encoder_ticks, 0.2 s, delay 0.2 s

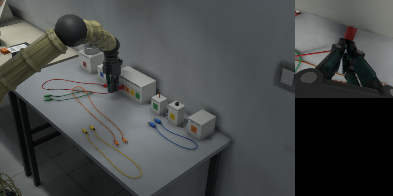R joints 130 21 36 94 -52 -66 39, 783 -155 56, -6 -12 -99, 8 -99 12, 6. Torso joints 479. Base. Camera -80 -1534 1005, 53 67 -53, 79 -61 2
3523,2290,2460,3119,1453,1302,2497,6,479,0,0,2048

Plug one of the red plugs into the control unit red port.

3513,2283,2461,3095,1457,1298,2485,7,479,0,0,2048
